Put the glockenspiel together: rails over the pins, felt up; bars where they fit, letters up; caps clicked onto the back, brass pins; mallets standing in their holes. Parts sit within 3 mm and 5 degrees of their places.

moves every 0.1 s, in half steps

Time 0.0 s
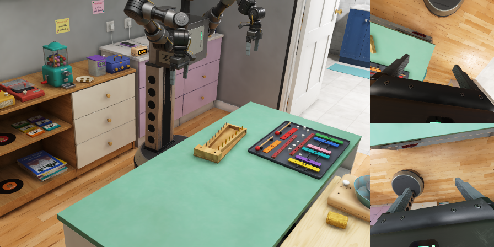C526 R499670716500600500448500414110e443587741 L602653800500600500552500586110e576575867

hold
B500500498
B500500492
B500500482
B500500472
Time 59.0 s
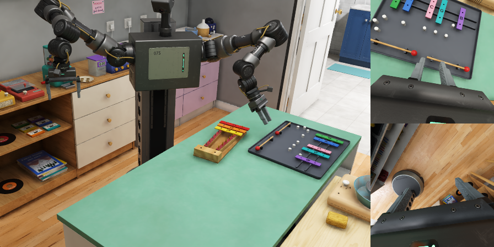C526 R376670645500600500405500469110e351587701 L611705682552579468447500415036e615607724

L625500504497506499500e607584651
L625500504e582586640
L625500504500506500500e562588628
L622498504500506500500e543582611
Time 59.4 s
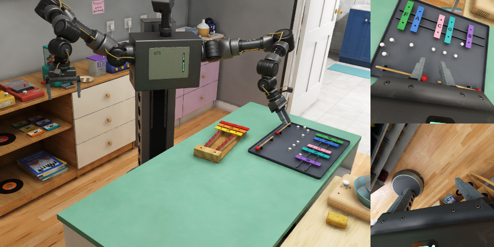C526 R377670645500600500405500469110e351587701 L638706682551579466445500417036e633623751

L625498504499506498500e530574596
L624498503e517554573
L624498503499504498500
L623498501500506500500
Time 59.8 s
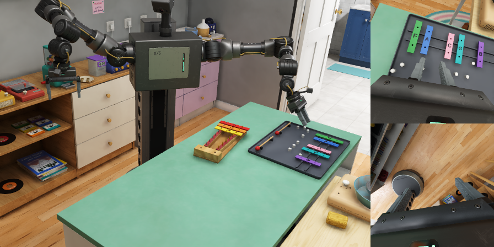C526 R377670645500600500405500469110e351587701 L662706684550579465442500418036e637634766

L621498502497506499500
L620504500497504499500
L611514501497504499500
L579534496
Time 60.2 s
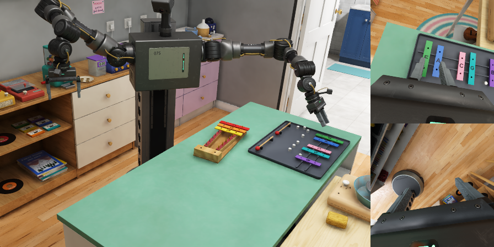C526 R377670645500600500405500469110e351587701 L686707685549579463440500420036e637637768

L545554497
L515554494
L501540495
L496522493
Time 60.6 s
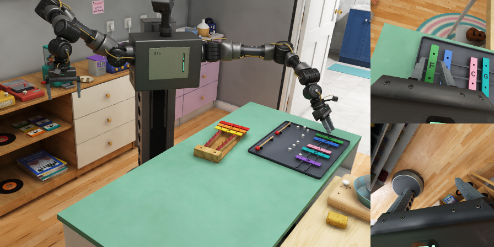C526 R377670645500600500405500469110e351587701 L692716685549579463440500420036e637641766

hold
hold
L499500498
hold
hold
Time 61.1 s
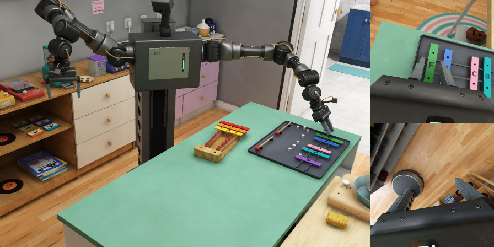C526 R377670645500600500405500469110e351587701 L692717684549579463440500420036e637641765

L499512498
L496524498
L496534498
L499534498
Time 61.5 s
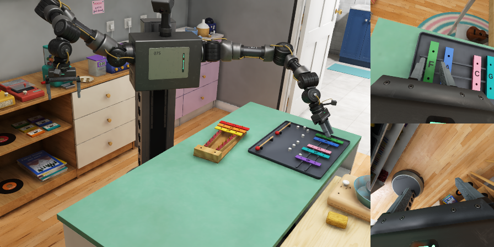C526 R377670645500600500405500469110e351587701 L691721684549579462439500420036e637642764

L500528500
L500520500
L500510500
L500506500
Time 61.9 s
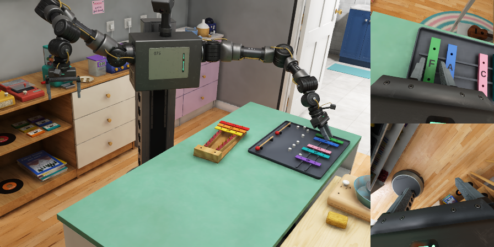C526 R377670645500600500405500469110e351587701 L691726684549579463440500420036e637644763

hold
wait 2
L500500500500500500464
hold
hold
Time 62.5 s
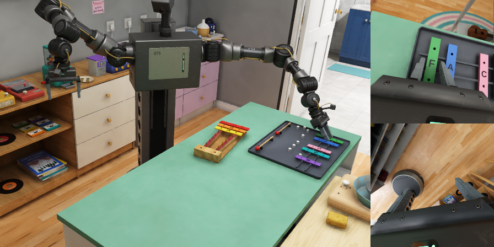C526 R377670645500600500405500469110e351587701 L691726684549579462440500420035e637644763

hold
hold
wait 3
L500480500
L498458501
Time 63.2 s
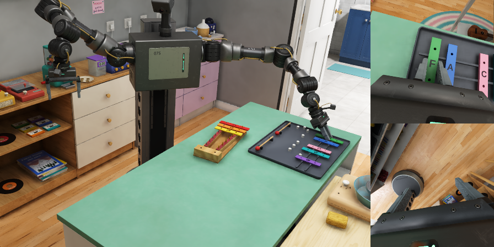C526 R377670645500600500405500469110e351587701 L691725684549579463439500420024e637644763

L493426500
L481408499
L450412494
L419434491502498499500
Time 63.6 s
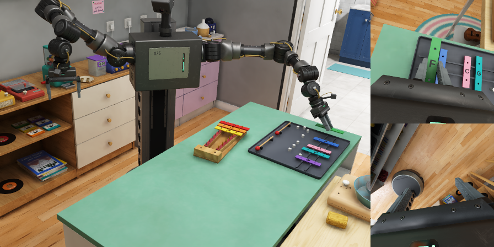C526 R377670645500600500405500469110e351587701 L687710684549579462439499420024e637639767

L393464490502496499500
L383486489
L378500489501496502500e497484471
L377502487501496502500e495476455
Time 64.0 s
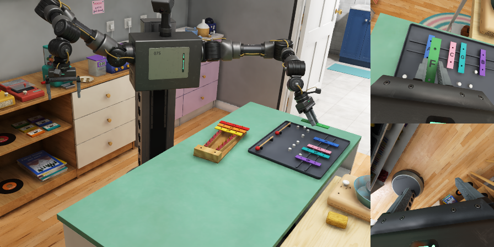C526 R377670645500600500405500469110e351587701 L666705682550578464441500419024e637637767

L377502487501494502500
L376502488
L376502488501496502500e480466412
L376502488501496502500e466444393
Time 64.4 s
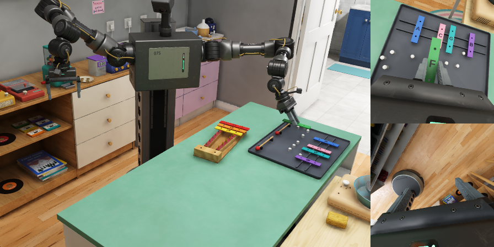C526 R377670645500600500405500469110e351587701 L643705680551579465443500417024e635632754

L378500489e449422379
L377500490502496499500e430414365
L377500490502494499500e412416359
L377500490e387418355
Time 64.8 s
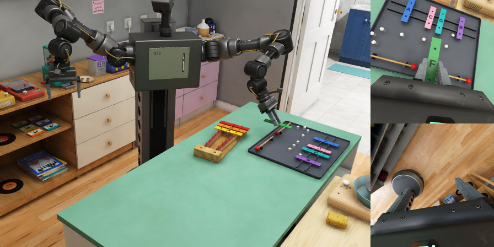C526 R377670645500600500405500469110e351587701 L619705677552578466446500416024e623617730

L377500490501494502500e373430363
L377502490501494502500e355438371
L378500492e353460388
L377500490502496499500e344462401
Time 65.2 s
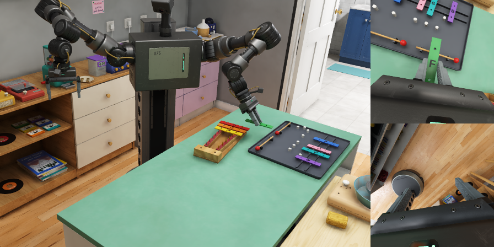C526 R377670645500600500405500469110e351586701 L596705675553579468448500414024e597605705

L378500492502496499500e340468419
L379500491500496500500e349478437
L379502491501496502500e365490453
L386506490e382502464
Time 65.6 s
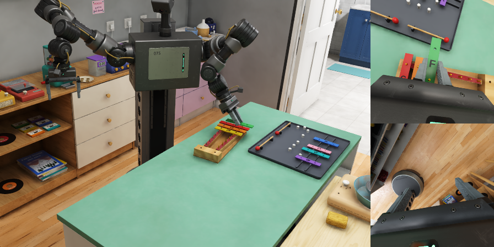C526 R376671645500600500405500469110e351587701 L573705674554578470451500413024e568601692

L412524491
L444544495
L476546498
L493536500
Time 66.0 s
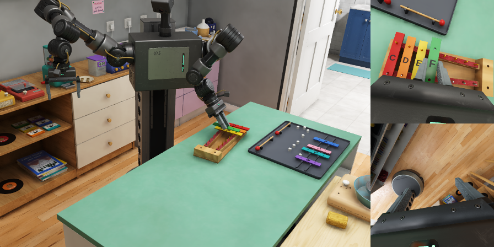C526 R376671645500600500405500469110e351587701 L559712672554579470451500413024e554607686

L500520500
L501510502
hold
hold
